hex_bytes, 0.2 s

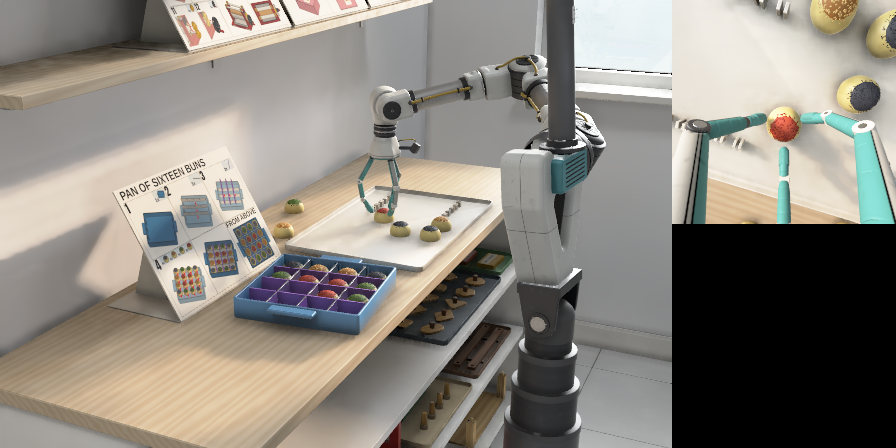R 126 782 2390, 0 100 0, -57 0 -82, 54, tips 0 -34 199, 29 17 199, -29 17 199. Base. Camera 821, 0 33 95, 100 0 0

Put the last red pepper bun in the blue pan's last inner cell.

80A7FF83D800800800C568008227FA7D27E67F382E7E67F3800800800
